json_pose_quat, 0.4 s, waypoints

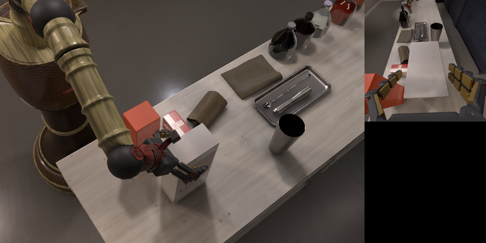R 820 109 268, 0 72 -70, 100 0 -1, 127. Camera 1143 -249 1255, -36 36 -86, 60 80 8
{"arm": {"position": [0.820, 0.109, 0.268], "rotation": [0.278, -0.652, -0.650, -0.273], "gripper": 0.127}}

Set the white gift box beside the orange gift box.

{"arm": {"position": [0.820, 0.110, 0.268], "rotation": [0.277, -0.651, -0.651, -0.276], "gripper": 0.077}}
